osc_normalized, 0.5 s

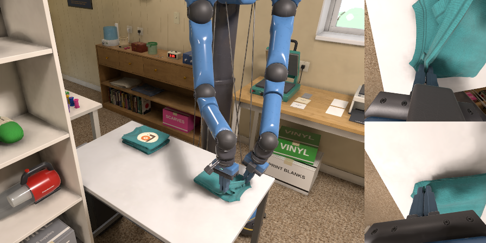R 550 -247 64, 2 6 -100, -84 -54 -5, 5. L 485 -109 26, -20 -18 -96, -81 -52 27, 7. Base. Camera 1329 -667 823, -84 26 -47, 28 96 2

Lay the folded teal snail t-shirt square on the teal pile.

[0.000, 0.000, 0.000, 0.000, 0.000, 0.000, 0.91, 0.001, 0.001, 0.003, 0.000, 0.000, 0.000, 0.89, 0.000, 0.000, 0.000]
